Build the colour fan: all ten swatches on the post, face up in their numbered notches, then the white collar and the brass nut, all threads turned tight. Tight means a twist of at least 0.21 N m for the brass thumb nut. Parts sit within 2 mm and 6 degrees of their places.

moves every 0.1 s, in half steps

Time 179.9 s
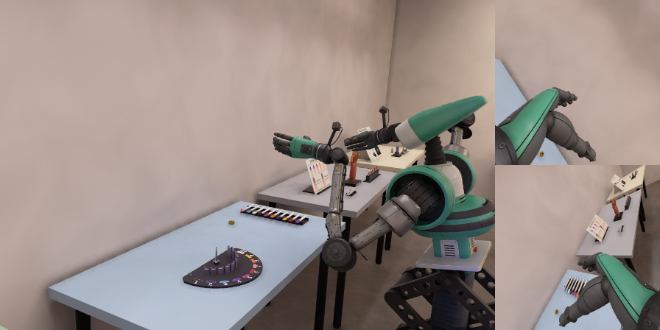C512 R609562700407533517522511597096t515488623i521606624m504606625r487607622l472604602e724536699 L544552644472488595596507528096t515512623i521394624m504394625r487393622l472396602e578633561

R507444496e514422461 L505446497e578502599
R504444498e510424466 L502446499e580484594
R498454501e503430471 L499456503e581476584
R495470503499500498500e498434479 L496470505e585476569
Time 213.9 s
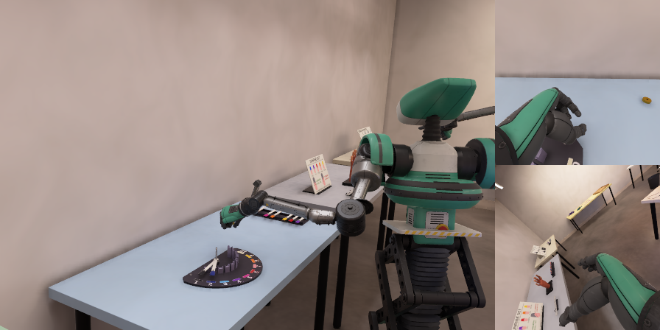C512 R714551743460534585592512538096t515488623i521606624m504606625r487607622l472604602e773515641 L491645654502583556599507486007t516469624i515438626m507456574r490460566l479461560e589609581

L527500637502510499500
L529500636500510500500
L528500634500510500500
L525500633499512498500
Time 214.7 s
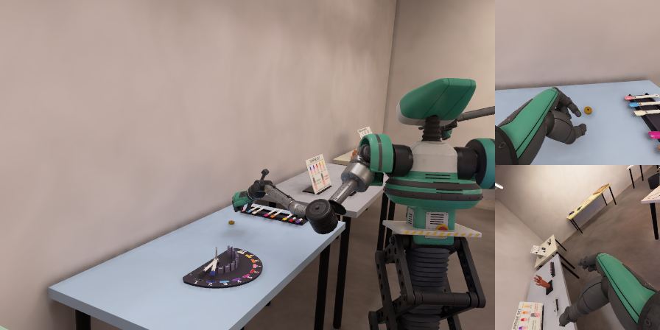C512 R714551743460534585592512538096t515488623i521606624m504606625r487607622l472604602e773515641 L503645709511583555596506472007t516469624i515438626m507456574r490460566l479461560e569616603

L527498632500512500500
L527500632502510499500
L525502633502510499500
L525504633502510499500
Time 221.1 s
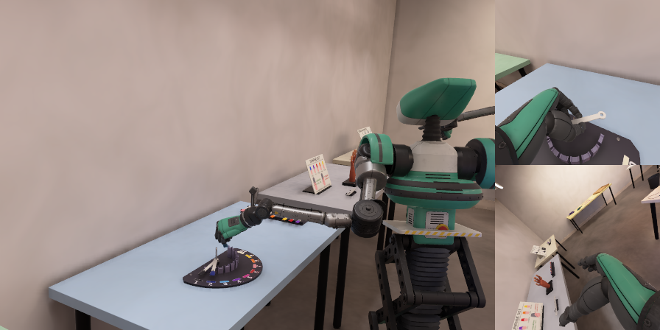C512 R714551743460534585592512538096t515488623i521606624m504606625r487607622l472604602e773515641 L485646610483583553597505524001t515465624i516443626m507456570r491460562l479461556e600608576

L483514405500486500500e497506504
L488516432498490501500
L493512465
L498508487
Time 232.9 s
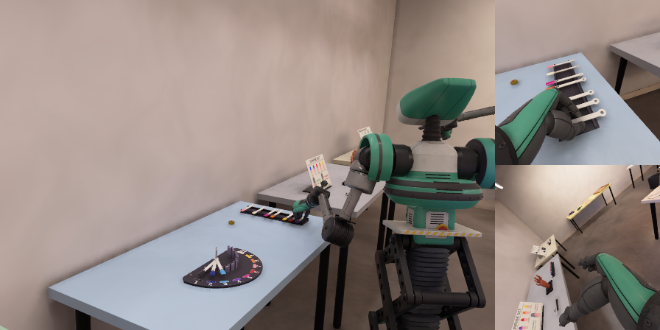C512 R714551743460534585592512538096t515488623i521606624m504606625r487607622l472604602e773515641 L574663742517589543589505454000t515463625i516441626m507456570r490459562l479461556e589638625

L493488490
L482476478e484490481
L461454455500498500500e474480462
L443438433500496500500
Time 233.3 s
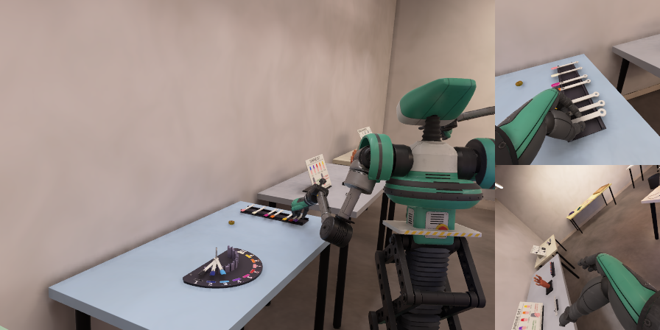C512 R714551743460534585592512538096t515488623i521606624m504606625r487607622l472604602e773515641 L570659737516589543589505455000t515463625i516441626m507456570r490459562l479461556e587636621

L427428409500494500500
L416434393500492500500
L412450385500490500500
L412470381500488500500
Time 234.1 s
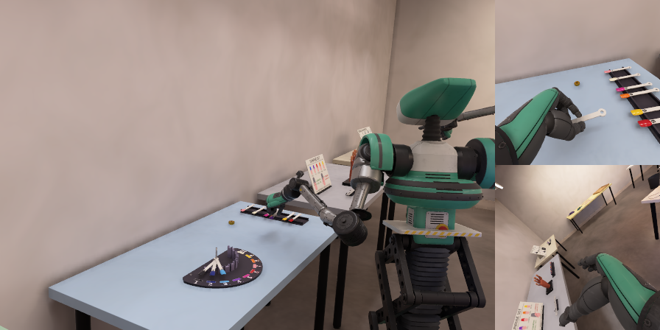C512 R714551743460534585592512538096t515488623i521606624m504606625r487607622l472604602e773515641 L535644692509589544595505470000t515463625i516441626m507456570r490459562l479461556e593621589

L421500376498476501500e543468453
L425498375498474501500e539470462
L427498375498470501500e535474468
L429500375498468501500
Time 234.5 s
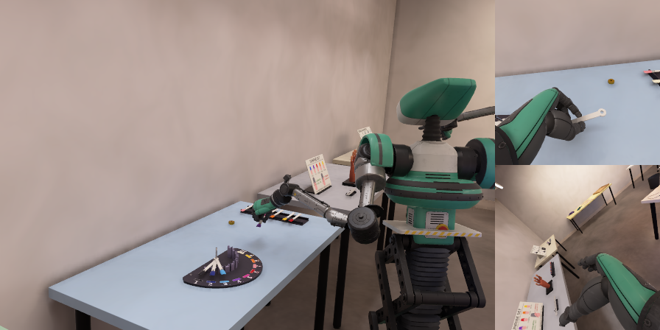C512 R714551743460534585592512538096t515488623i521606624m504606625r487607622l472604602e773515642 L519645666501590544599505488000t515463625i516441626m507456570r490459562l479461556e601615580

L431498374498466501500
L434500372498466501500
L437498373498464501500
L439498372498460501500
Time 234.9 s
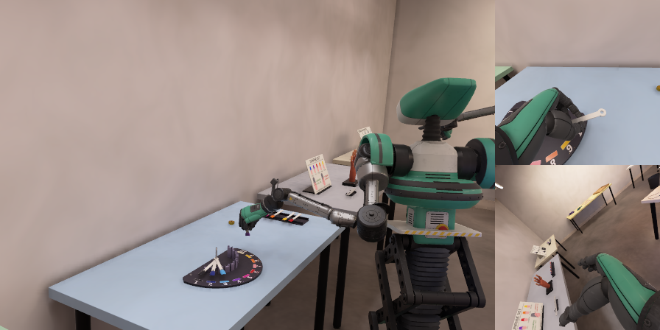C512 R714551743460534585592512538096t515488623i521606624m504606625r487607622l472604602e773515641 L505645640490590542599505512000t515463625i516441626m507456570r490459562l479461556e605612577

L441500371497458499500e502494495
L443500372497456499500e498496496
L450504380497456499500e491498500
L457508389498458501500
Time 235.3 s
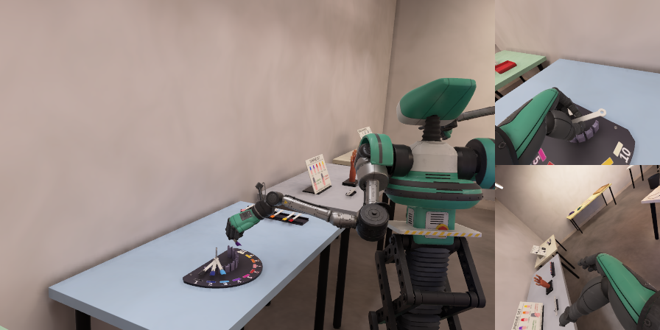C512 R714551743460534585592512538096t515488623i521606624m504606625r487607622l472604602e773515641 L493645614479591537591504541000t515463625i516441626m507456570r490459562l479461556e605611577

L466514412498466501500
L475514439498476501500
L486512469499486498500
L495508489
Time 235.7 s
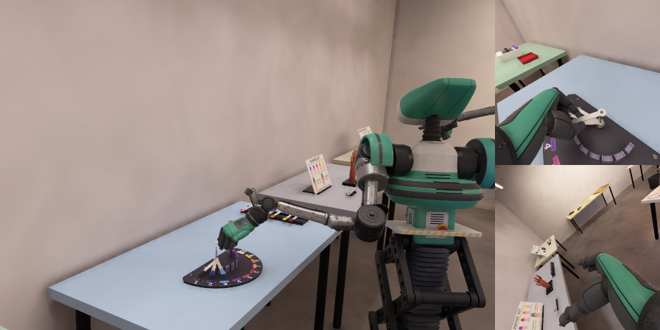C512 R714551743460534585592512538096t515488623i521606624m504606625r487607622l472604602e773515641 L487648600473591532582504557000t515463625i516441626m507456570r490459562l479461556e603612578

L499504498
L500502500498500501500
hold
hold
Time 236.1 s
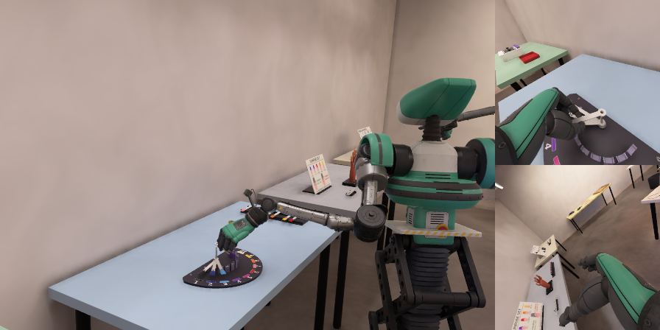C512 R714551743460534585592512538096t515488623i521606624m504606625r487607622l472604602e773515641 L487648600473591531582505557000t515463625i516441626m507456570r490459562l479461556e603613578

hold
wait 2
L500506500501498502500
L502512499
L502514499
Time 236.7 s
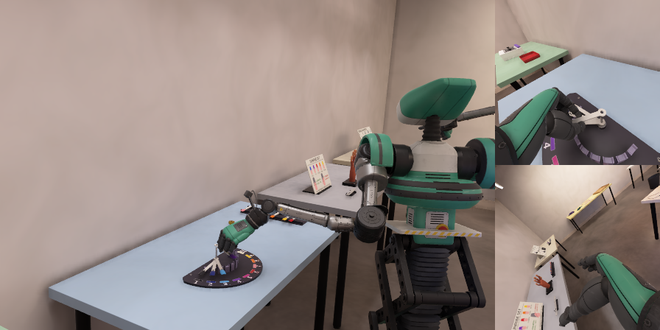C512 R714551743460534585592512538096t515488623i521606624m504606625r487607622l472604602e773515641 L487650600472591531581505558000t515463625i516441626m507456570r490459562l479461556e604614579

L502512499
L498510501500498500500
L497510499
L496510500
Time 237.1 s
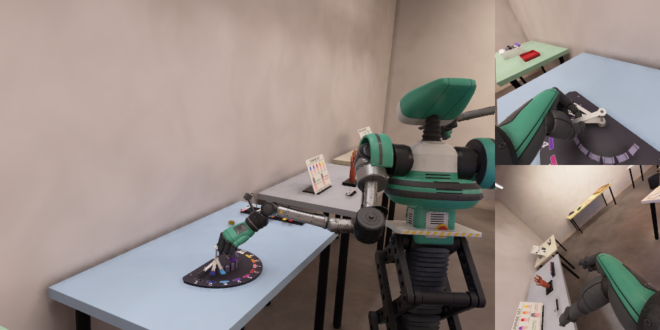C512 R714551743460534585592512538096t515488623i521606624m504606625r487607622l472604602e773515641 L487652600472591531581505559000t515463625i516441626m507456570r490459562l479461556e604615579

L497510499
L500506500
hold
hold
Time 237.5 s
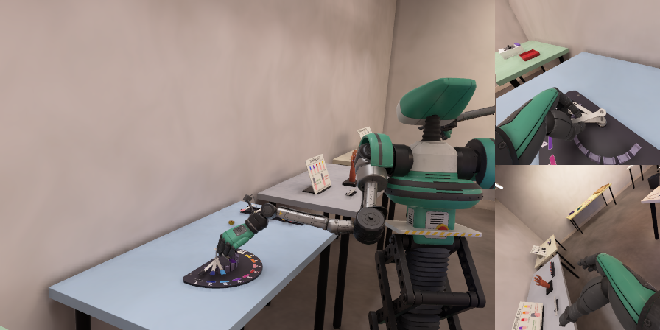C512 R714551743460534585592512538096t515488623i521606624m504606625r487607622l472604602e773515641 L487653600472591531581505559000t515463624i516441626m507456570r490459562l479461556e604615580

hold
hold
hold
hold
L502510499498500505500
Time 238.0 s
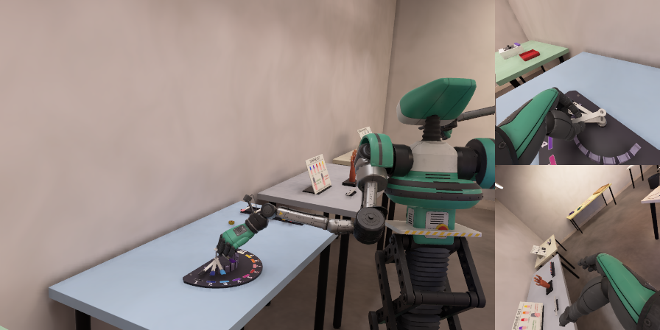C512 R714551743460534585592512538096t515488623i521606624m504606625r487607622l472604602e773515641 L487653599471591531581505559000t515463624i516441626m507456570r490459562l479461556e604615580

L503522501496500509500
L504528503496500509500
L501526502
L500522500499500503500
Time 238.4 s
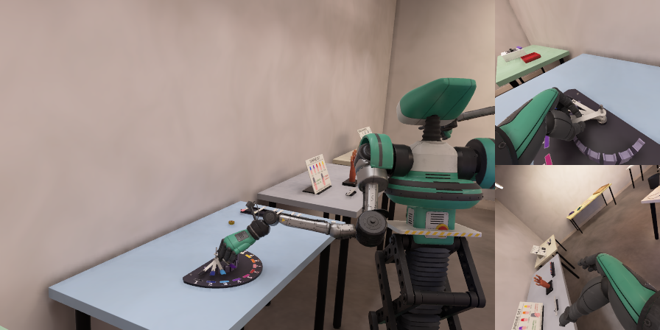C512 R714551743460534585592512538096t515488623i521606624m504606625r487607622l472604602e773515641 L487659600467590529580511558000t515463624i516441626m507456570r490459562l479461556e606619582

L500516500t500497499m500500499
Lt500499500i500501500
Lt500501500i500499500m500500501
Lt500501500i500498500m500500501
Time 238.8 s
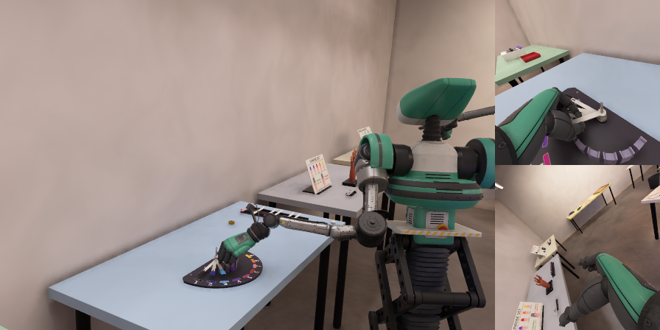C512 R714551743460534585592512538096t515488623i521606624m504606625r487607622l472604602e773515641 L487660600467590529580511558002t515465625i516440626m507456570r490459562l479461556e607619583

Lt500502500i500498500
Lt500502500i499497500
Lt500504500r500500501
Li500499500m500500502r500500502l500500502
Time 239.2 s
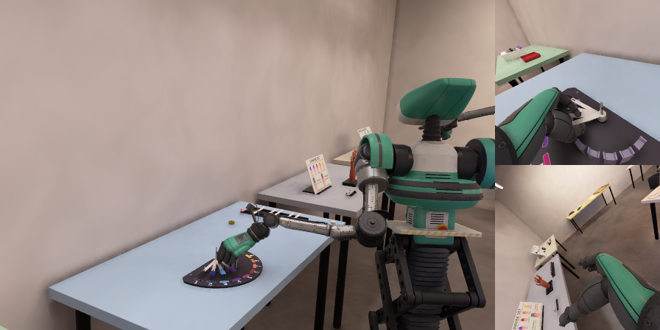C512 R714551743460534585592512538096t515488623i521606624m504606625r487607622l472604602e773515641 L487660600467590529580511558006t514468625i515437626m507456571r490459563l479461556e607619583

hold
Lr500500502
Lm499500502r500500502l500500501
Ll500500501
Lm500501501
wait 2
L500490500
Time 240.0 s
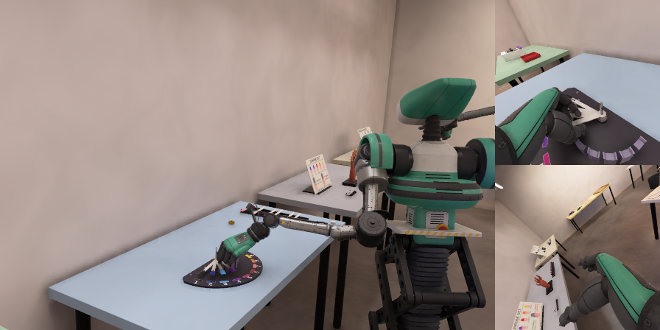C512 R714551743460534585592512538096t515488623i521606624m504606625r487607622l472604602e773515641 L487660600467590529580511558007t514469625i516437626m506457574r490459566l478461559e607619583

L501478502
L505458509
L506442521500504500500t501500500
L515438546500510500500e501480484
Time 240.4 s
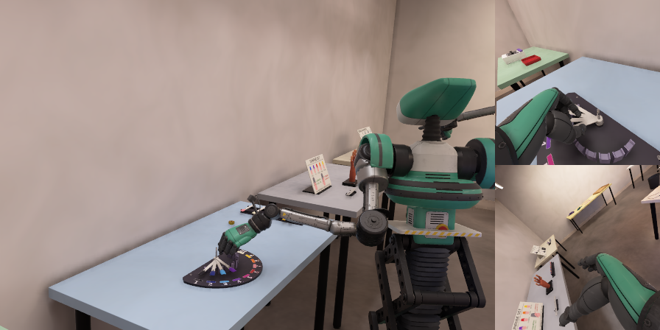C512 R714551743460534585592512538096t515488623i521606624m504606625r487607622l472604602e773515641 L488651603467590529581511557007t515469625i516437626m506457574r490459566l478461559e607618581

L522446574503516501500e501486488
L530468602503520501500e502500499
L533486618504524500500e499510507
L536496628504526500500e496516513
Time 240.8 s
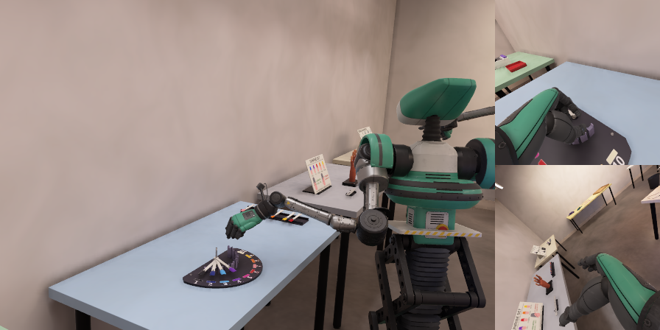C512 R714551743460534585592512538096t515488623i521606624m504606625r487607622l472604602e773515641 L495645624471589536589511545007t515469625i516437626m506457574r490459566l478461559e607617581

L539500628504526500500e490516516
L538502631504526500500
L538500631504526500500
L538502631504526498500
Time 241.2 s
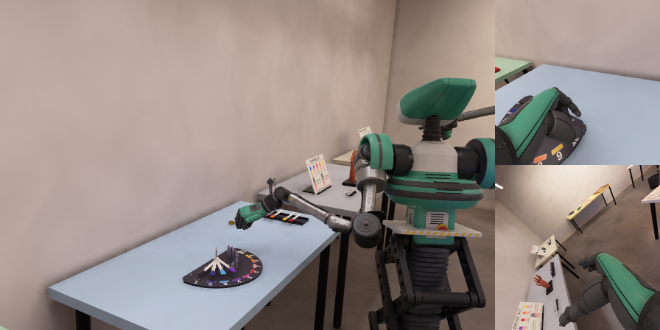C512 R714551743460534585592512538096t515488623i521606624m504606625r487607622l472604602e773515641 L503645651478588543595510529007t515469625i516437626m506457574r490459566l478461559e604621585

L538502631504526498500e464518527
L537502629504526498500e459516530
L537500629506528499500e457518535
L538500631505528497500e455520543
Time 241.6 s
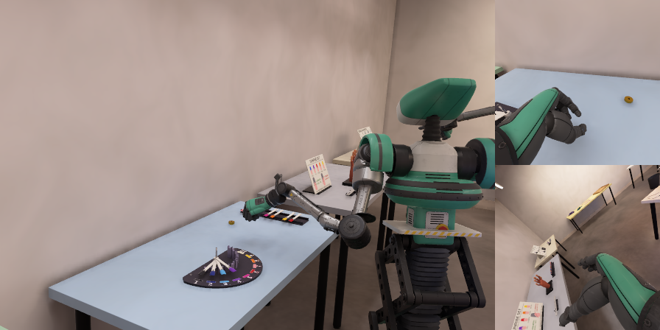C512 R714551743460534585592512538096t515488623i521606624m504606625r487607622l472604602e773515641 L511645678487586549599509510007t515469625i516437626m506457574r490459566l478461559e596625592

L538502631504526498500e451518550
L538500631504526498500e447514554
L537502629504526498500e447512559
L537500629504526498500e448510565
